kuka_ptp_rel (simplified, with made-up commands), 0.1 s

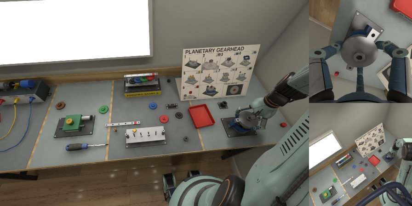R joints 44 22 120 12 33 -54, 284 -290 98, 1 1 -100, 100 0 1, 83, tips 0 -53 147, 43 23 146, -40 22 146. Torso joints 267. Base. Head -6 58. Camera 42 203 700, 53 -5 -85, -10 -99 0

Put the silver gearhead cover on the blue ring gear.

PTP_REL {A1 0.02, A2 0.29, A3 0.12, A4 0.16, A5 -0.40, A6 -0.20}
GRIP(67.8)
